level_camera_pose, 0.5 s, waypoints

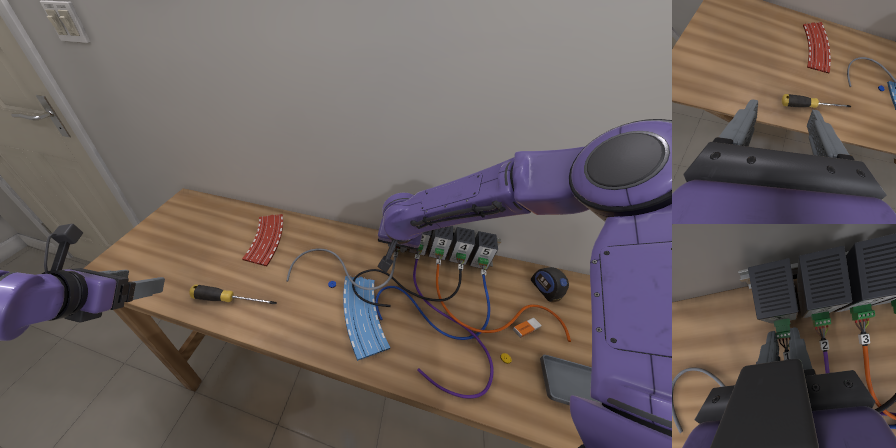R 164 555 536, 15 87 47, 95 0 -31, 19. L -378 454 342, 16 70 69, 97 0 -23, 70. Base. Camera 1418, 0 67 74, 100 0 0
R541639384515587547595500469019 L406614335516570569597500477070 B500500500

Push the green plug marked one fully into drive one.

R542640386515587547595500469000
